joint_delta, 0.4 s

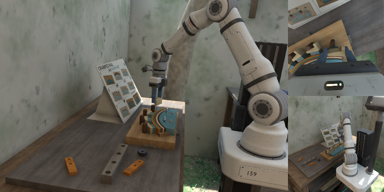R joints 125 31 100 0 49 -18, -253 -445 128, 0 0 -100, -96 28 1, 55. Torso joints 469. Base. Camera 963 -255 457, -95 -20 -25, -23 97 7

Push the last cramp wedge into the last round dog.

R503509493505505494491
